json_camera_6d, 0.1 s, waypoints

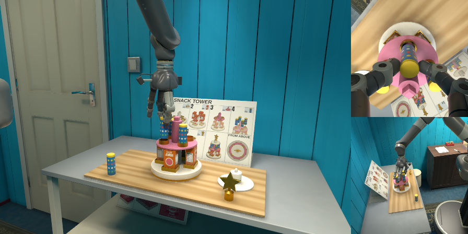R -42 2 839, -3 97 22, -36 -21 91, 25, tips 0 -26 176, 30 95 176, 0 23 178, -30 95 176. Camera 393, 1 -98 -19
{"arm": {"position": [-0.042, 0.002, 0.839], "rotation": [-0.931, 0.057, -0.360, -0.364, -0.215, 0.906], "gripper": 0.025, "thumb": [0.000, -0.026, 0.176], "index": [0.030, 0.095, 0.176], "middle": [0.000, 0.023, 0.178], "ring": [-0.030, 0.095, 0.176]}}

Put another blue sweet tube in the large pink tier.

{"arm": {"position": [-0.043, 0.016, 0.841], "rotation": [-0.931, 0.058, -0.360, -0.364, -0.215, 0.906], "gripper": 0.009, "thumb": [0.000, -0.019, 0.174], "index": [0.030, 0.094, 0.177], "middle": [0.000, 0.013, 0.175], "ring": [-0.030, 0.095, 0.176]}}
